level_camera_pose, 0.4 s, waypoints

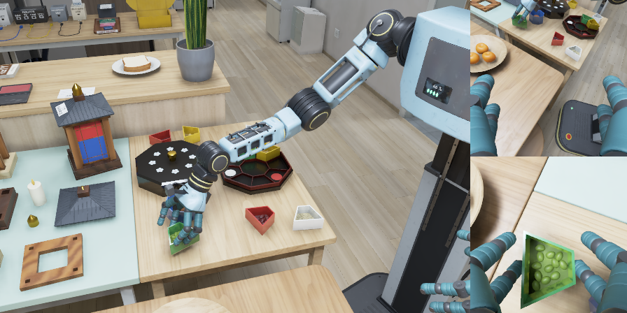R -157 747 735, -46 82 -34, -59 0 80, 69, tips 19 -42 131, 19 42 131, -19 35 132, -19 -36 132. L 350 516 420, -54 54 65, 69 -15 70, 112, tips 19 66 131, 19 -66 131, -19 -66 131, -19 66 131. Base. Camera 1611, 0 57 82, 100 0 0
R461687434454582466441500580069t500500500i500500500m500500500r500500500 L588629355446554565569485570112t500500500i500500500m500500500r500500500 B500500500

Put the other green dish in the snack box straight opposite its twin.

R480671455450582472451500587069m500485498r500516498
